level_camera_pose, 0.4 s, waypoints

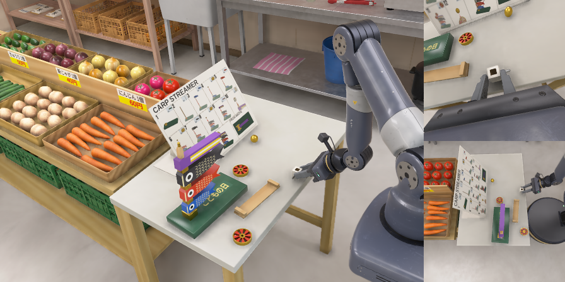R 209 924 1058, -63 62 47, 60 1 80, 30. Base. Camera 948, -6 59 81, 100 10 0
R552731515437562547560501580030 B500500500

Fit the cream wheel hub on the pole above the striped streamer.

R552731515437562547560501580000
